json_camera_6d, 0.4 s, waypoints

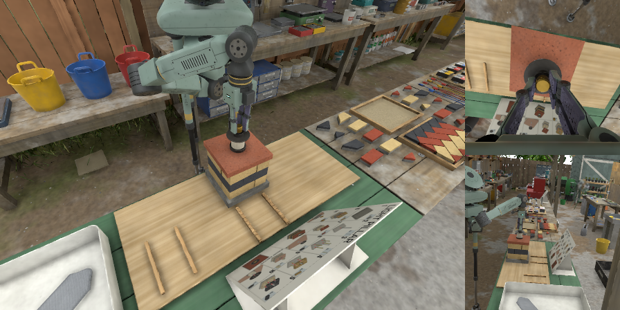R 18 -94 693, -2 71 70, 76 -45 47, 24. Base. Camera 715, 1 -71 -70
{"arm": {"position": [0.018, -0.094, 0.693], "rotation": [-0.651, -0.541, 0.532, 0.759, -0.449, 0.472], "gripper": 0.024}, "base": [0.000, 0.000, 0.000]}

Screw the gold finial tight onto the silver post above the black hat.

{"arm": {"position": [0.018, -0.095, 0.693], "rotation": [0.260, -0.679, 0.686, 0.965, 0.195, -0.173], "gripper": 0.000}, "base": [0.000, 0.000, 0.000]}
